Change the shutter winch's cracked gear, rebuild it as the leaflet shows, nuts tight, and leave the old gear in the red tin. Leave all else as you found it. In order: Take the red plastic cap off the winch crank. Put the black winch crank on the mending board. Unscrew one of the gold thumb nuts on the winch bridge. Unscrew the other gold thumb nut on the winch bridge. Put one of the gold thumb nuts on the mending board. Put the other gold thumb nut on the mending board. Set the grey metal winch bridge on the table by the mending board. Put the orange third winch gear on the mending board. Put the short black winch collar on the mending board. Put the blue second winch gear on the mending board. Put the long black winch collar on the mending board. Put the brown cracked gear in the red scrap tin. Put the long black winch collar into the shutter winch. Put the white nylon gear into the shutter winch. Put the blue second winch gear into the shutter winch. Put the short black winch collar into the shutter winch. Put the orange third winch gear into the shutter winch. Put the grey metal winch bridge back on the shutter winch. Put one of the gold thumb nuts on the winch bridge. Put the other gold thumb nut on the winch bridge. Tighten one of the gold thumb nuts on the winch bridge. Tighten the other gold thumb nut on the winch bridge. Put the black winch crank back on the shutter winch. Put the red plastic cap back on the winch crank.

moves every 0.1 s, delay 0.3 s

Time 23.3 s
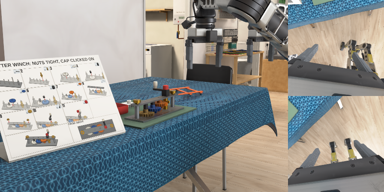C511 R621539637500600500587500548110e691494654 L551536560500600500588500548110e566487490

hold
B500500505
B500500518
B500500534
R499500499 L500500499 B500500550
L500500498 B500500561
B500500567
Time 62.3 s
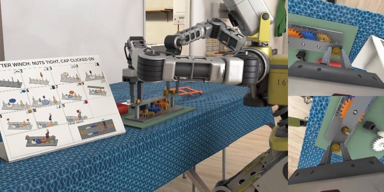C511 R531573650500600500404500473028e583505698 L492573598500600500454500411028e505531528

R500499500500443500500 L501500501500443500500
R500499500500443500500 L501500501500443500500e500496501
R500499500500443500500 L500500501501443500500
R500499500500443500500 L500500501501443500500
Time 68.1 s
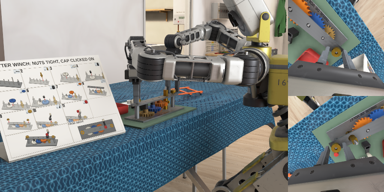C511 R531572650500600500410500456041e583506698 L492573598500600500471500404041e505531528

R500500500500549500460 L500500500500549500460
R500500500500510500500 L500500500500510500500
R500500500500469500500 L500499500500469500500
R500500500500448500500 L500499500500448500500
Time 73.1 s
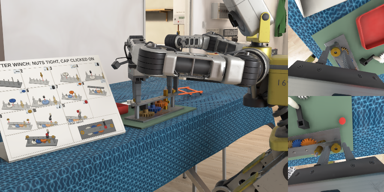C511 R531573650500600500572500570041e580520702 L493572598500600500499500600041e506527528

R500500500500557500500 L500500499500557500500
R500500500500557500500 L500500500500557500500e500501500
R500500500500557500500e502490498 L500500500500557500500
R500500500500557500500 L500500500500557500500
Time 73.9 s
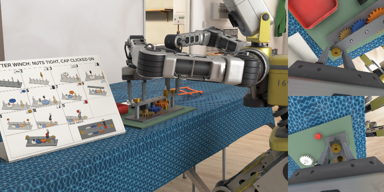C511 R531573650500600500562500421041e581514701 L492572598500600500600500491041e505530528

R500500500500557500500e502489497 L500500500500557501500
R500500500500557500500 L500500500500557500500
R500500500500557500500 L500500500500557500500
R500500500500557500500 L500500500500556500500e500501500
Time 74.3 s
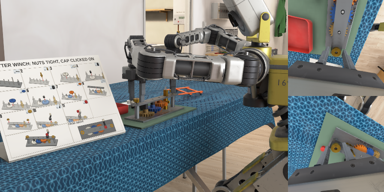C511 R531573650501600501483501402041e582510699 L493572598500600500560501420041e505530528

R500500500500549500460 L500500500500549500460
R500499500500510500500 L500499500500511500500
R500500500500468500500 L500500500500469500500
R500500500500447500500e499506502 L500500501500447500500e500496500
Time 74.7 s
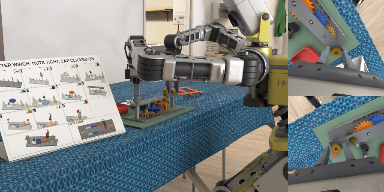C511 R531572650501600500416500446038e583507698 L492572598500600500482500402041e505531528

R500499500500443500500 L500500501500443500500
R500499500500443500500 L500500501500443500500
R500499500500443500500 L500500501500442500500
R500499500500443500500 L500500501500442500500e500497501
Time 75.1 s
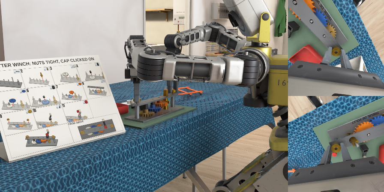C511 R531572650501600500446501416029e582509699 L492572598500600500525500403027e505530528

R500499500500443500500 L500500501500443500500
R500499500500443500500 L500499501500443500500
R500499500500443500500e500505501 L500499501500443500500e499496501
R500499500500443500500 L500499501500443500500
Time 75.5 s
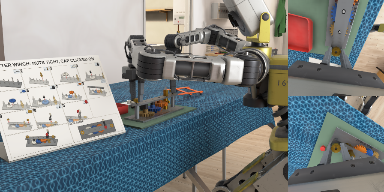C511 R531572650500600501527501404029e581513700 L492572598500600500589500454027e505530528

R500499500500443500500 L500499501500442500500
R500498500500443500500 L500499501500442500500e500496502
R500498500500443500500 L500499501500443500500
R500498500500443500500 L500499501500443500500
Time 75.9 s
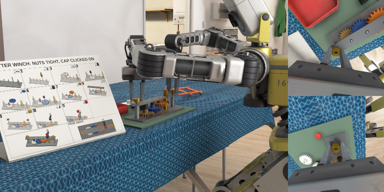C511 R531572650500600501589500455029e581517701 L493572598500600499594500534027e505529528

R500498500500443500500e499504501 L499499501500443500500e501495501
R500498499500443500500 L499499501500443500500
R500498499500443500500 L499498501500442500500
R500498499500443500500 L500499501500442501500
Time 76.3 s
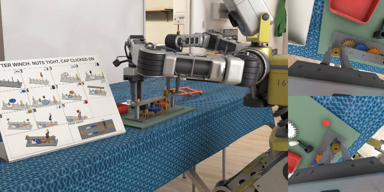C511 R531572650499600500593500537029e581520702 L493572598500600499537500593027e506527528

R500498500500443500500e499503500 L500499501501443501500e501495499
R500500500500443499500 L500499500501443500500
R500500500500443500500 L499499500501443500500
R501500500500443500500 L499500500500443500500
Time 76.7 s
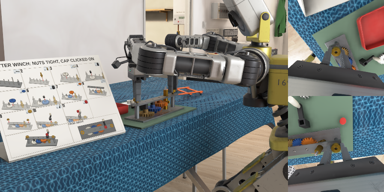C511 R531572650499600500535501594029e580522702 L493572598500600499456501590027e506526528

R501500500500447500500 L500500500500447500500e501494500
R500500500500466500500 L500499500500466500500
L500499500
hold
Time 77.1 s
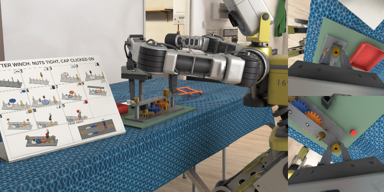C511 R531572650500600499455501589029e580525702 L493572598500600500404500528027e506524528

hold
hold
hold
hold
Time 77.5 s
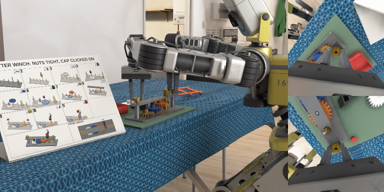C511 R531572650500600499438500578029e580525702 L492572598500600501400500508027e506524528

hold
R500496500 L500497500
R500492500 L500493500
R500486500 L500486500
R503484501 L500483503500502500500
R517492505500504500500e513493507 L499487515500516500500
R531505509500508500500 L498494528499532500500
